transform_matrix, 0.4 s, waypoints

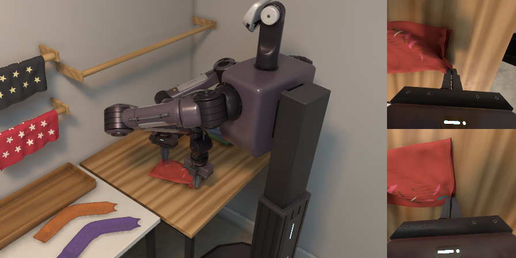R 443 132 815, -5 4 -100, 91 41 -3, 3. L 201 151 840, 10 -3 -99, -96 -27 -9, 2. Base. Camera -626 895 1822, 63 -55 -54, -64 -77 3
right matrix: -0.406 0.912 -0.054 0.443 0.912 0.408 0.043 0.132 0.061 -0.032 -0.998 0.815; gripper: 0.003
left matrix: 0.266 -0.959 0.098 0.201 -0.963 -0.270 -0.026 0.151 0.051 -0.088 -0.995 0.840; gripper: 0.002
base: 0.000 0.000 0.000

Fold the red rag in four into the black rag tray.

right matrix: -0.405 0.913 -0.056 0.443 0.912 0.407 0.044 0.132 0.063 -0.033 -0.997 0.813; gripper: 0.000
left matrix: 0.443 -0.887 0.134 0.201 -0.895 -0.445 0.011 0.139 0.050 -0.125 -0.991 0.835; gripper: 0.000
